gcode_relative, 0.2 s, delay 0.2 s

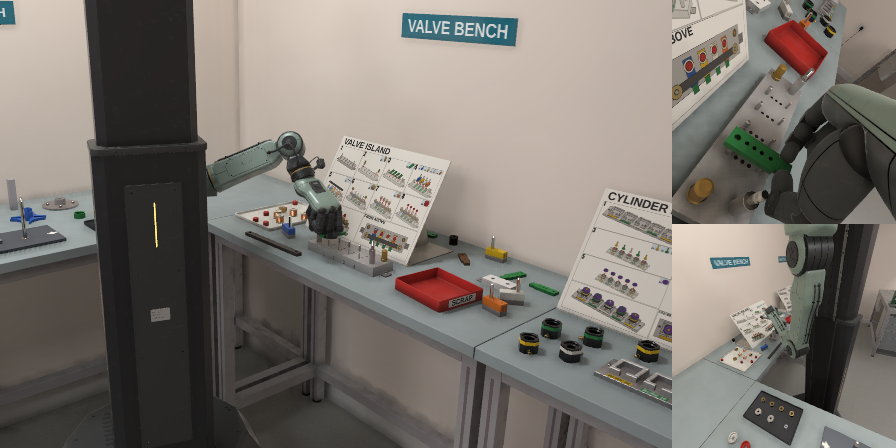R -137 -444 54, 1 0 -100, -95 -32 -1, 3, tips 22 39 129, 25 69 131, 8 54 76, -13 51 68. Base. Camera -1758 214 666, 87 -37 -31, -38 -92 3

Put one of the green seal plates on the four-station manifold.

G91 G1 X0.0 Y0.0 Z0.0 A0.0 B0.0 C0.0 S0.0
